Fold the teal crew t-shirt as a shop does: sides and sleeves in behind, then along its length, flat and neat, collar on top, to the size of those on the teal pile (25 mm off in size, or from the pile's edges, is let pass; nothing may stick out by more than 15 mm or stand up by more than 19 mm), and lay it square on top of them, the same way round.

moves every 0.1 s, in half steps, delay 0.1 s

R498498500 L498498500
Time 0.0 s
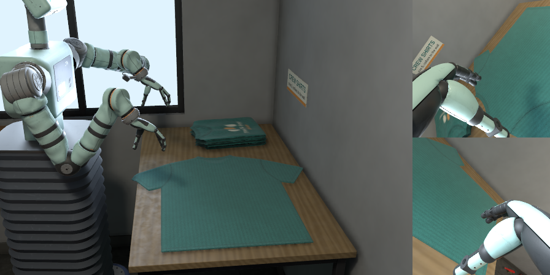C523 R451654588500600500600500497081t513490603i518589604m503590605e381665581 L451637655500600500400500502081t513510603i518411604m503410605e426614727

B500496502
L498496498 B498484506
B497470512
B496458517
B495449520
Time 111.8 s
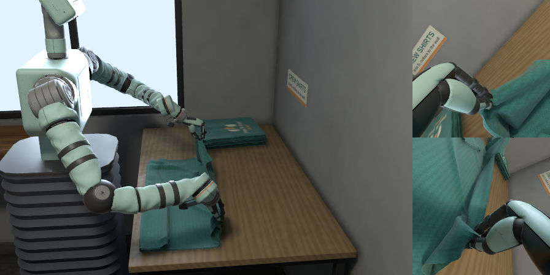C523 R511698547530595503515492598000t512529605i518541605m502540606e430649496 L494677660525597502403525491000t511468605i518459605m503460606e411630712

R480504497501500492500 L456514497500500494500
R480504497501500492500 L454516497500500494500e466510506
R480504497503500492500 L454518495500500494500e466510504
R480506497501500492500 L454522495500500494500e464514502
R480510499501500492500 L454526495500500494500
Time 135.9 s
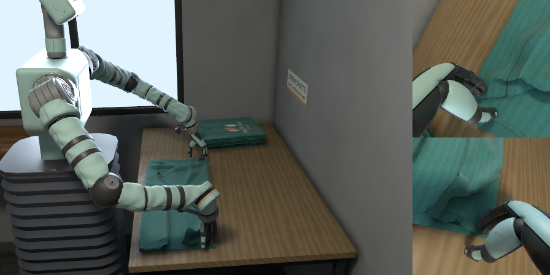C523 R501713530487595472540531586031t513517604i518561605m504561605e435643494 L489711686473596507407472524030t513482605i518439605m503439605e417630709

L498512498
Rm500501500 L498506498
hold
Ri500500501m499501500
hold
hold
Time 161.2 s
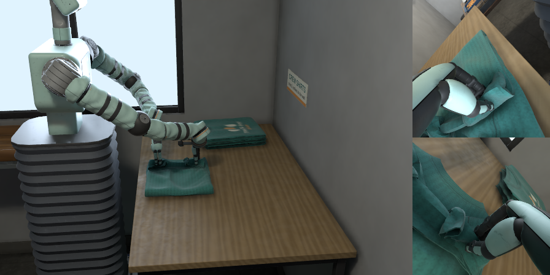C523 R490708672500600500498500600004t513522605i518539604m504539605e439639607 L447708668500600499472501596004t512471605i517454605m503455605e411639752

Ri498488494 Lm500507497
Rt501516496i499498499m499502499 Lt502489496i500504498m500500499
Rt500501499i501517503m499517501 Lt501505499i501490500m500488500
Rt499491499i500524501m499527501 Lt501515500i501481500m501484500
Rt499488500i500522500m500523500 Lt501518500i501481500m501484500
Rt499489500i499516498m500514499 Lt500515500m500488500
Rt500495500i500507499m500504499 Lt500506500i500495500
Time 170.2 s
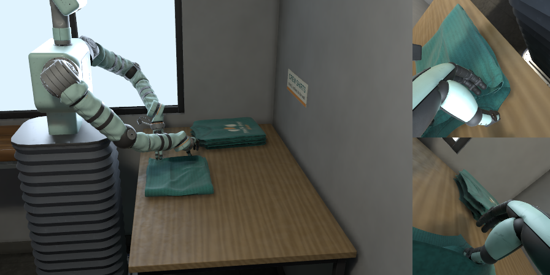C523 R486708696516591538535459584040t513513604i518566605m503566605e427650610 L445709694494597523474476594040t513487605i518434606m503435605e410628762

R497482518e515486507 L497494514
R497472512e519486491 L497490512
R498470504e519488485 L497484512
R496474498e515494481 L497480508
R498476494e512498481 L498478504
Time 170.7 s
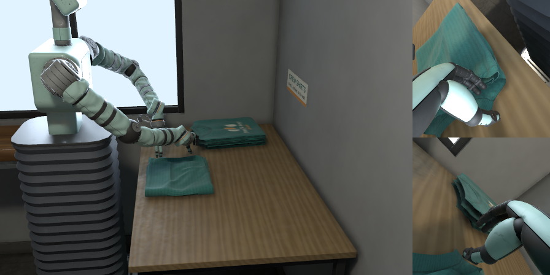C523 R486703700516591538535459584040t513513604i518566605m503566605e431647608 L445707698494597523474476594040t513487605i518434606m503435605e408625765

R501478490e508500481 L498480500
R499478486e504500480 L496484496
R501480482 L496484496
R502482480 L496484494
R502484478 L497486490
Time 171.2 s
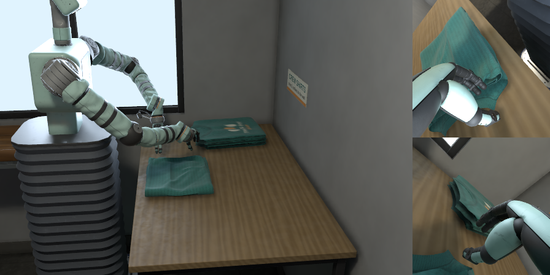C523 R487698697516591538535459584040t513513604i518566605m503566605e432648603 L444703698494597523474476594040t513487605i518434606m503435605e408623766

R504486476 L495486490
R504488474 L495486490
R504488474 L495488488
R504490472 L495488486
R504492472 L495488486
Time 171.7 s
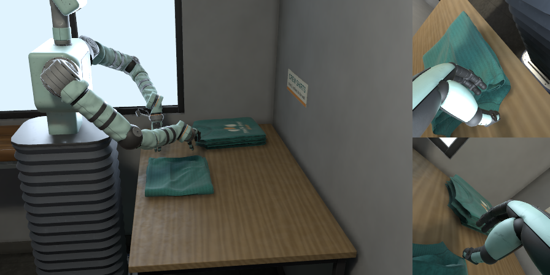C523 R489696690516591538535459584040t513513604i518566605m503566605e433648596 L443700695494597523474476594040t513487605i518434606m503435605e409622765

R504492470 L495490486
R504492472 L495490486
R504494474 L497490486
R501496484
R498496494
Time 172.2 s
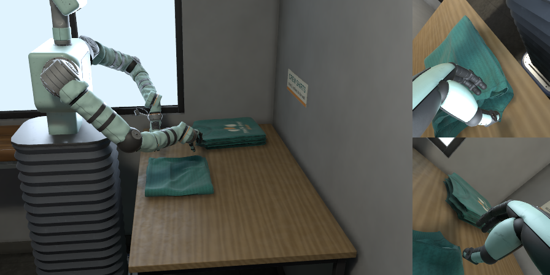C523 R490695683516591538535459584040t513513604i518566605m503566605e433648590 L443698692494597523474476594040t513487605i518434606m503435605e411622764

hold
hold
R499496492498500500500 L498498496500494500500
R499496484498498502500 L499496492498488500500
R500498480496496502500 L499496490498484498500
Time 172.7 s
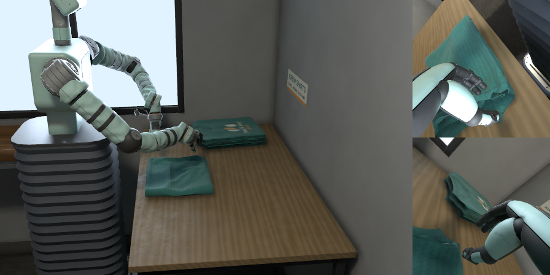C523 R490695682515592537535460585040t513513604i518566605m503566605e434648589 L443698692493597522470477593040t513487605i518434606m503435605e410623764

R500498476496496502500 L501496490498482496500
R500496476496496502500 L501498488496482496500
R500496474494496502500 L501498488496480498500
R502496472494496502500 L501498488496476498500
R502498470494496502500 L501498486494476496500
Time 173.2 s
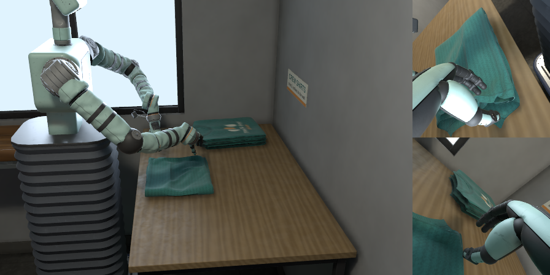C523 R491695675512594533532465588040t513513604i518566605m503566605e435646584 L444698689491598518452480586040t513487605i518434606m503435605e408627764

R502498468494496502500 L501496486494474496500
R500498468494494504500 L501496486496472496500
R503498466492494503500 L501498486496472494500
R503498466492494503500 L499498486494472494500
R503500464492494501500 L501496486494470496500
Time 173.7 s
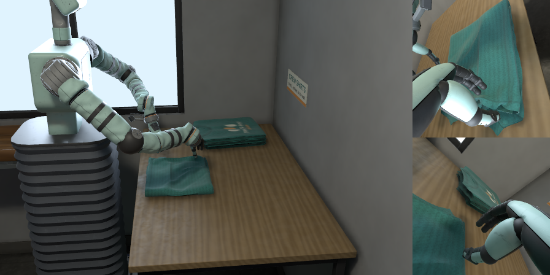C523 R492695667509596527529471591040t513513604i518566605m503566605e437644580 L444698685492599512433486573040t513487605i518434606m503435605e404633763

R501500462492494501500 L501498486494468496500
R501500462492494503500 L501498486494466494500
R503500464492494503500 L501498486494466494500
R503500462492494503500 L501498486496468494500
R503502462490492503500 L501498484498468496500
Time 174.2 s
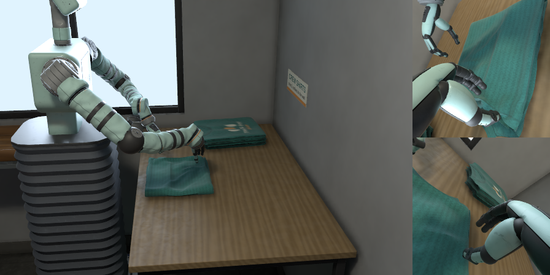C523 R493696656505598519523480595040t513513604i518566605m503566605e438641574 L445698681494600503412493546040t513487605i518434606m503435605e396644758

R503504460490492503500 L501500484500466496500
R503506460490492501500 L501502484500466496500
R501508458488490501500 L501502484500466496500
R501512458488490501500 L501504486500468496500
R501514464490492503500 L501504488500468496500
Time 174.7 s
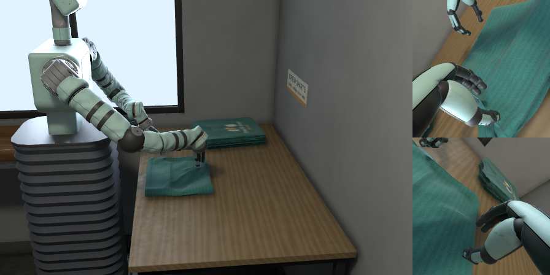C523 R494699645502599510516490598040t513513604i518566605m503566605e439639572 L446699677496600501402496519040t513487605i518434606m503435605e391653749

R502516470490492503500 L499506488500468496500
R502516476488492501500 L499508488500470496500
R499516486490492501500 L501508492500472496500
R498518494494494500500 L498510494500474496500
R498522498496498500500 L498512494500476498500
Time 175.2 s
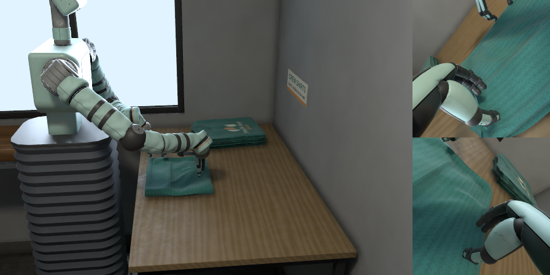C523 R495705638500600501508499600040t513513604i518566605m503566605e440639573 L447702674499600500401499487040t513487605i518434606m503435605e384663735

R498524500 L498510496500478498500e490514471
R498522502 L498512498500480496500e494510477
R500520500 L498524500500488498500
R498518502 L498538502
R498516502 L498540500
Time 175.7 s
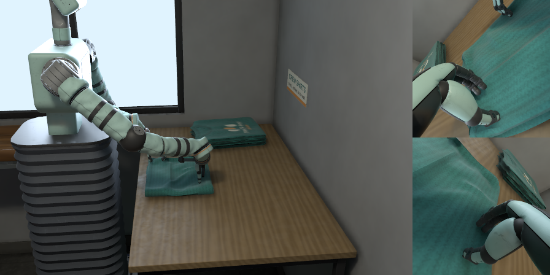C523 R495711638500600500508500600040t513513604i518566605m503566605e440640577 L447707674500600500404500473040t513487605i518434606m503435605e382665730

R498512500 L498536500
R498506500 L498520500
Rm501500500
Ri500499500
Lm500499500
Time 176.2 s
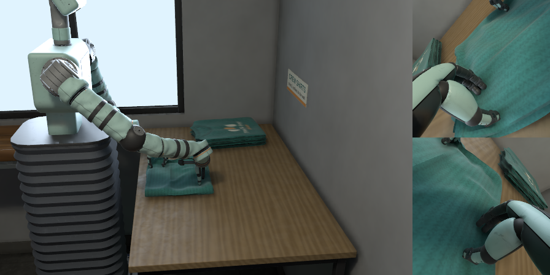C523 R495713638500600500508500600040t512513604i518565605m504565605e439641579 L447713674500600500404500474040t513487605i518434605m503434605e383665730

Rm500501500
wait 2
Ri499500500
L500500502t500500499
R496500496500504500500t501500500 L506500506500506500500
R497500492500510500500 L511500509500510500500i499500500
R499502490500512500500 L513500511500510500500e522486524
R497502490500512500500m500500501 L515500511500512500500m500499501
R497500488500514500500 L517500511500514500500
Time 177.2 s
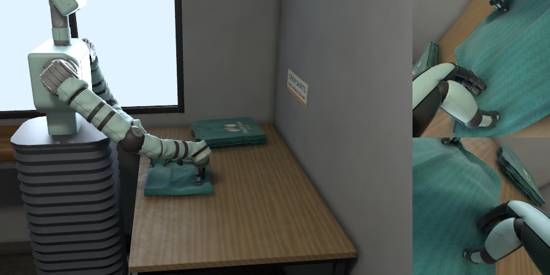C523 R495713637500600501515499599040t513514604i517566605m504566605e438642576 L449714676501600500402501480040t513488604i517435605m503435605e387662735

R497500488500514500500t501499501 L519500512500514500500t500499501
R497502488500516500500i501499500m500499500 L519500514500516502500i500499500m500498501
R497502486498516502500 L521500514500518502500
R495502488498518502500t500498500 L523500514500518500500i501498500m500497501
R495502488500518500500m500499500 L525500514500518500500t499498500
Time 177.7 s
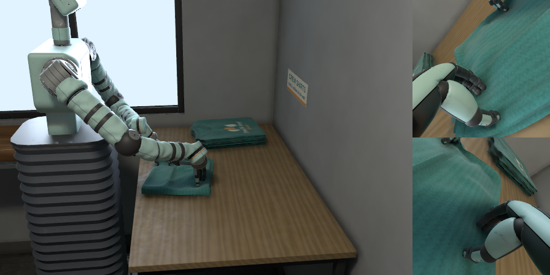C523 R494713634500600500529500596040t513514605i518566605m504567606e436642571 L455713679500600500400500495040t513488605i517435605m504436605e393657741

R493502485500518500500m500498500e494498475 L527500514500518500500
R491502485500520500500t500498500 L527500514500520500500
R491502487500522500500 L529500514500522500500
R489502487500522502500 L529500514500522502500m500497501
R487502489500522502500t500498500 L529500512500522502500m500497500e535466519
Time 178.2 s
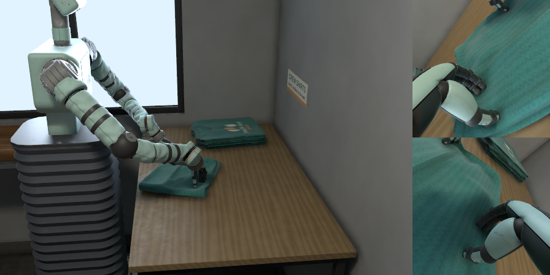C523 R493713631501600500547499588040t513513605i518565605m504566605e433642564 L463713682501600500401500514040t513487605i518434605m504435605e401650747

R487502489500520500500m499499500 L527500512500520500500e533468515
R492502493500512500500 L515500507m499497500
hold
R496500498
Ri499500501
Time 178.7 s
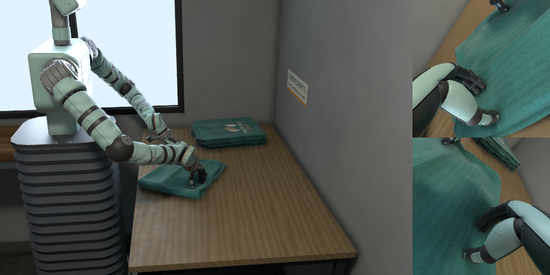C523 R491713630500600501556499583040t513513605i518565605m503566605e431643562 L467713684500600500403500524040t513487605i518434605m503433605e405646749

hold
R496502498500502500500 L502500502500504500500
R490502495500510500500 L514500505500512500500t499499499m500499501
R485502493498520502500m500499500 L525502508500520502500
R483502491498524502500i501500499m501499499 L529500508500522502500
R481502492500524500500 L529500508500524500500
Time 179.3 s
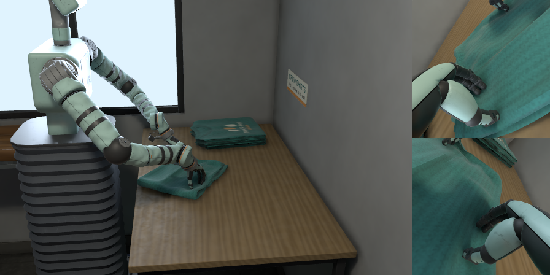C523 R490713629500600500564500577040t512513605i517566606m503566605e428646560 L471713685500600500406500534040t513486604i518434605m503434605e410642750

R479502492500524500500 L529500508500524500500i499499500
R476502494500524500500t501499500 L528500506500524500500
R476502496500524500500 L528500504500524500500
R474502498500524500500 L528500502500524502500t500500501
R474502498498524500500m499500501 L526500502500524502500
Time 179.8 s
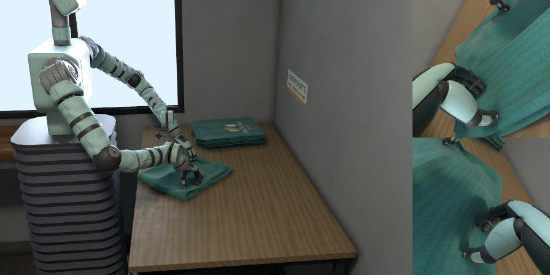C523 R484713628500600501580499560040t513513604i518566605m504565604e418652559 L479714687500600500416500554040t512486604i517434605m503434605e420633749

R474502498498524500500 L524500500500524500500i500499500
R472502500500524500500 L522502498500524500500
R472502502500524500500t501498500 L518502495500524502500i501499500e561440459
R474502502500522500500 L518500497500522502500e564432447
R476502502500520502500 L522500502502518500500e531474466
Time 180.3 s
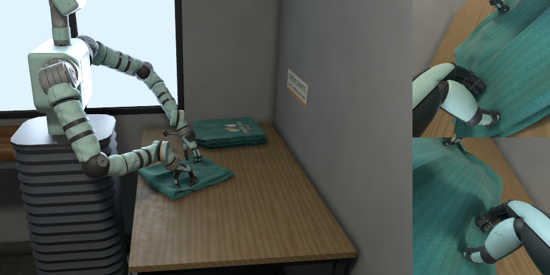C523 R478713628501600500591499541040t513513604i518566605m503566605e408659563 L485714686500600499430500572040t513487605i517435605m503435605e433619740

R478500502500520502500 L522500498502518498500e491528491
R474500504500522500500i500499500 L514500495500522500500
R471502506498522500500m501499500 L512500495500522502500
R473502508498520500500 L515500493500520500500t499500499
R477502506500518500500 L515500491500520500500m500498500
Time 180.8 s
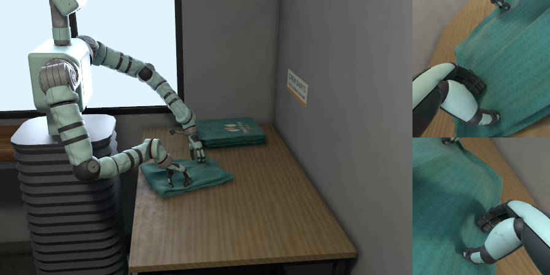C523 R471713629500600500597500523040t513513604i518566605m503566605e399664568 L491713686500600500445500583040t513487605i518434605m503434605e430628738

R477502506500518500500 L515502491500520500500t499500499i500500501
R479502506500518500500 L513500489500518500500
R479500506500518500500 L511500491500516500500
R481502507500518502500 L511500491500516500500i500499500
R483500507500516502500 L511500491500516500500
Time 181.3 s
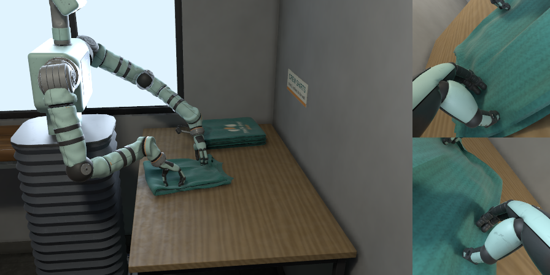C523 R466713631501600500600499507040t513513604i518566605m504566605e392667575 L495713684500600500459500591040t513487604i518435606m504434605e431632729

R483500507500514500500m499500500 L511500491500514500500t499499501
R485502507500514500500e489504517 L509500491500514500500
R487502507500512500500e495502514 L509500491502512500500
R489500507500510500500e497502510 L507500490502510500500m500499501
R492500503500508500500e500502506 L503500492500508500500
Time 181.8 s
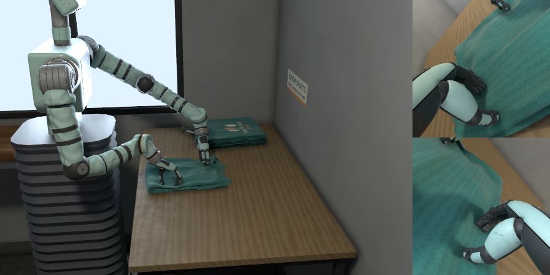C523 R463713633500600501600500494040t513513604i518566605m503566605e389669579 L498713682500600500471500596040t513487605i518435606m504434605e434633717

Lt499500500
Ri499499501
Li499499500
hold
Ri500499500m501500501
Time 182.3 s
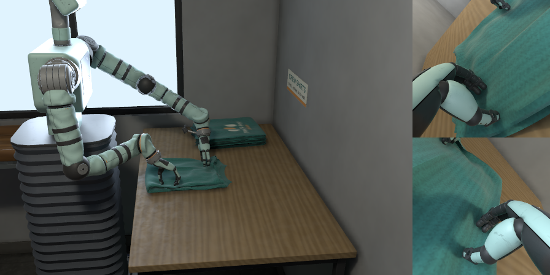C523 R463713633501600501600499492040t513513604i517566606m503566605e388669580 L499713681500600500473500596040t513487605i517435606m504434605e434633715

Rt500498501 L498500498
R498498500t500493500i500505499m501505500 L498488498t499505499i500493499m499493500
R498492500t500492500i500506499m500506500e508498495 L498468498t499506499i500492499m499492500
R498488500t500492500i500506499m500506500e513496489 L498456500t499506499m499492500
R498482500t500494500i501504500m500505500e513496491 L496452500t500502500i500499500m500498500
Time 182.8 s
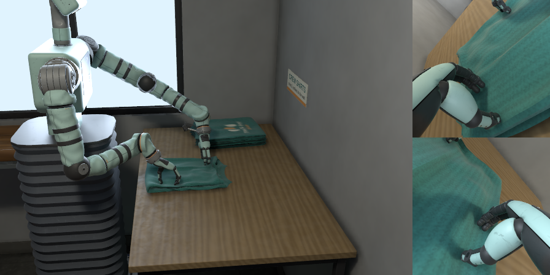C523 R463712633500600500600500492051t513507605i517570605m504571605e390668578 L499708681500600500473500596052t512492604i517428605m503427605e434630723

R496478500t500499500i500501500m500502500e508498495 L494458500500494500500m501502500
R496476500t500502500i500498500m500499500 L492468499500484500500t501499501
R498478500t500510500i500493500m500496500 L488476499498478500500
R498478500t501517499i500489500m500494499 L484480501498474500500t501500500
R498478500t500501500i500498500m500499500 L478480502500470500500e501458544
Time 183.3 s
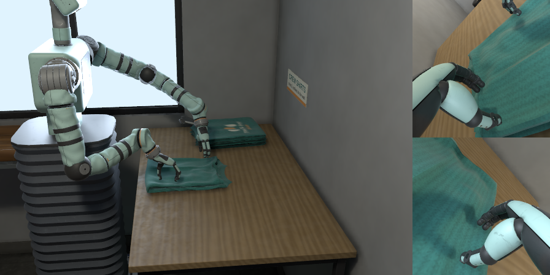C523 R462707633500600501600500491043t513512605i518566605m504569605e390668578 L497701681500600501459500591050t513492605i517429605m504429605e433624736

R500480500i500505500 L470480504500470500500e507444539
R498484500500498500500i500507500 L464482503500468500500e512432529
R496488498500496500500 L456484505500468500500e510436521
R496490496500492500500 L446488502498470504500
R494490498500490500500e496500494 L442488500498468504500
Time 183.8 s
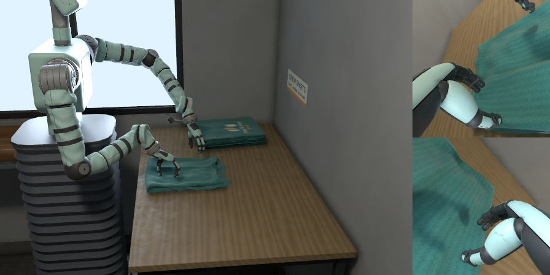C523 R462703633500600501600500495049t513508605i518570605m504570606e390668577 L486697682500600500434499575051t513492604i517429605m504429605e434609745

R488492497498492500500e490502495 L444490502500464500500
R486490495498492500500e493500489 L448492504500462498500
R485492493500490500500 L450494502500464498500
R483494491500490500500 L450498498500466500500
R483494491500490500500 L448500496500466500500
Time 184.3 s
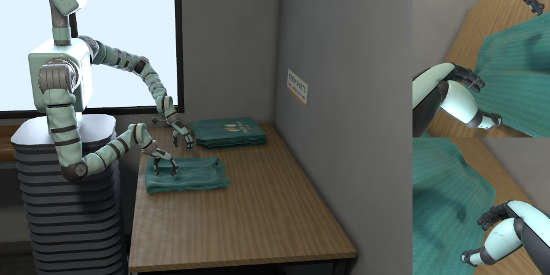C523 R459701632500600500600500504049t513508605i518570605m504570606e388668574 L472695683500600500413500549051t513492604i517429605m504429605e421623755

R481494490502492500500 L446502496502466500500
R479494492502492500500 L444504496502468500500
R479494492500492500500 L444506496500472500500
R479496492500492500500 L446508496500474500500
R479496490500492500500 L446510496500474500500e471538492
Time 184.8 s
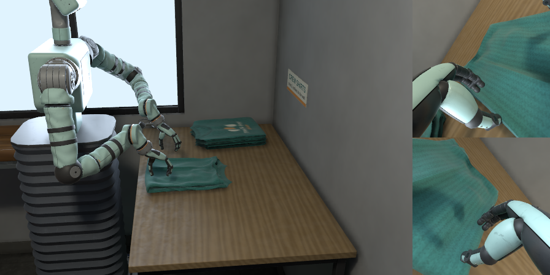C523 R454700630500600501599500511049t513508605i518570605m504570606e385667569 L459697682500600500403500524051t513492604i517429605m504429605e413633756

R481498490500494500500 L450508496500476498500
R483498491500496500500 L454508496502478500500
R485498493500496500500 L458508495502482500500
R484496495500496500500 L462506495500484500500
R488496495500496500500 L472504498500488500500
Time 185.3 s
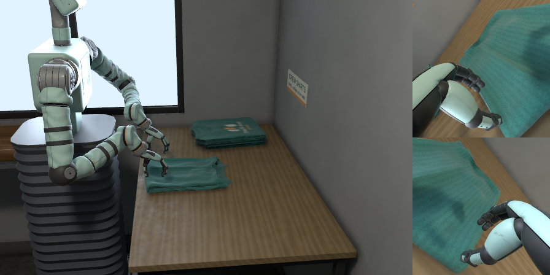C523 R449700627500600500599499517049t513508605i518570605m504570606e381666564 L445700681500600500400500502051t513492604i517429605m504429605e402645753

R494498498
hold
hold
hold
hold
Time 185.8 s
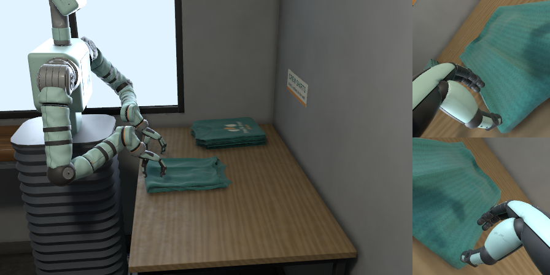C523 R449701627500600500598500518049t513508605i518570605m504570606e381665563 L444700681500600500400500499051t513492604i517429605m504429605e401646752

hold
R500496500 L500498500
R502496500 L502498500 B498500500
R504498500 L504498500 B497500500
R504498500 L504496500 B496500500
R508496501 L506496500 B495500500
R510498501 L510498501 B494500500
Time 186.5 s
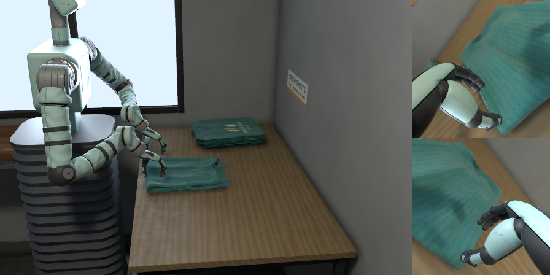C523 R449700627500600501598500518049t513508605i518570605m504570606e381666564 L444700681500600500400500500051t513492604i517429605m504429605e400646752

R512498501 L514498501 B493500500
R516496501 L516496501e514490499 B491500500
R518496501 L516496501e516490499 B490500500
R518498501 L516496501 B490500500
R520498504 L520498504 B489499500
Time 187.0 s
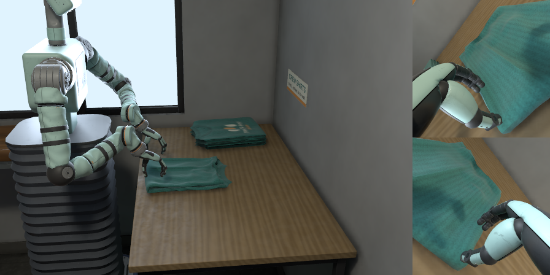C523 R449701627500600500598500518049t513508605i518570605m504570606e380666565 L444701681500600500400500500051t513492604i517429605m504429605e398644751

R522496504 L524498504 B488499499
R522496502e526496502 L524496502 B487500499
R524496502 L524496502 B486500500
R526498504 L524496504 B486500500
R528496504 L526496504 B485500500
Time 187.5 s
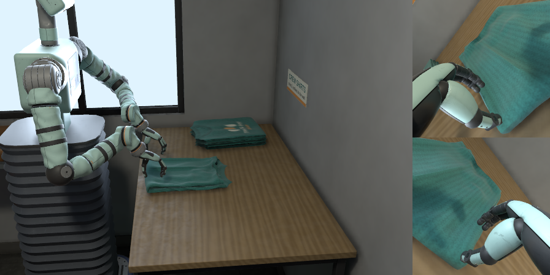C523 R449700627500600500598500518049t513508605i518570605m504570606e379665565 L444700681500600500400500500051t513492604i517429605m504429605e395642750

R528496504 L528498504 B485500500
R528496504 L530498504 B484499500
R530498504 L530496502 B484499500
R530498502 L528496502e520488496 B484500500
R530496502 L530496502e521486494 B483500499
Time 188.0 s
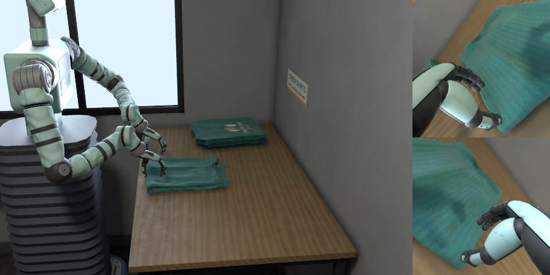C523 R449701627500600500598500518049t513508605i518570605m504570606e378665566 L444701681500600500400500500051t513492604i517429605m504429605e391640748

R532496504 L532498504 B483500499
R530496504 L530496504 B483500500
R530498504 L530496504 B483500500
R530496504 L530496504 B483499500
R530496504500498500500 L530496504 B484499500
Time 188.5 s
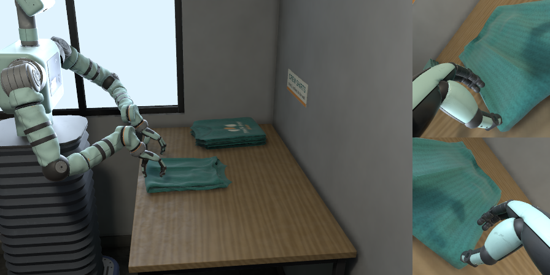C523 R448700627500600500598500517049t513508605i518570605m504570606e375663568 L443700681500600500400500500051t513492604i517429605m504429605e385637744

R530498502 L530496504 B484500500
R530498502 L530498502 B484500500
R528496504 L528498504 B485500500
R526496504 L524496504 B486500499
R526496504e526488504 L524496504 B486500499
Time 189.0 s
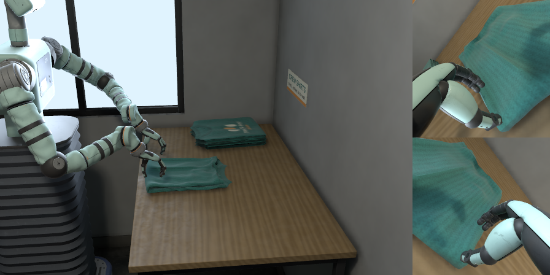C523 R448701627500600500598500518049t513508605i518570605m504570606e373660570 L443701681500600500400500500051t513492604i517429605m504429605e380635741

R524496502 L526496504 B486499500
R522496502 L524496502e515490491 B487499500
R520496501 L520496501e515490491 B488500500
R520496503 L518498501 B489500500
R518498503 L518498503 B490500500
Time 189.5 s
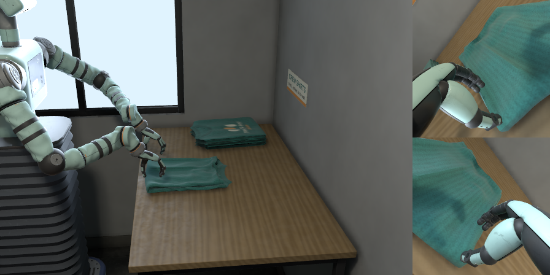C523 R448700627500600500598500518049t513508605i518570605m504570606e372658571 L443700681500600500400500500051t513492604i517429605m504429605e376633737

R516498503 L518496503 B491500500
R514496503 L514496503 B492500500
R512496501 L512496501 B493500500
R510496501 L510496499 B494500500
R508498501 L506498500 B495500500
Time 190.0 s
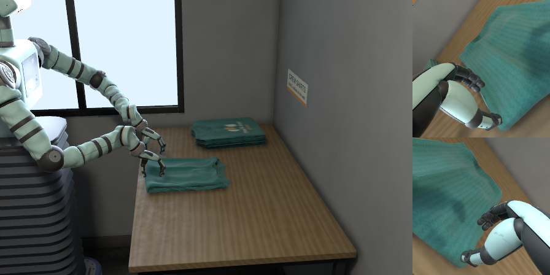C523 R448700627500600500598500518049t513508605i518570605m504570606e371656572 L443700681500600500400500500051t513492604i517429605m504429605e374633736

R506498500 L504498500 B496500500
L504498500500498500500 B497500500
R500496500
R500496498
hold
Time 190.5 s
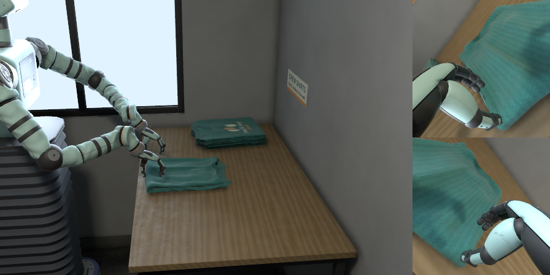C523 R447700628500600500598500518049t513508605i518570605m504570606e370656572 L443701681500600500400500499051t513492604i517429605m504429605e373633734

hold
hold
hold
R500496500500500496500 L502496500500500496500
R506496500500502494500 L506496498500498494500
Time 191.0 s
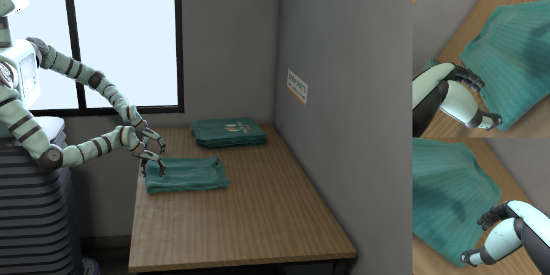C523 R448700627500600500598500518049t513508605i518570605m504570606e370656572 L443701681500600500400500499051t513492604i517429605m504429605e373633734

R508498501501502492500 L508498499501498492500
R508498503501502490500 L508498499501498490500
R510498503503502488500 L510498499501498488500
R510498503503502486500 L510498499501498486500
R510498501501502486500 L512498499499498484500
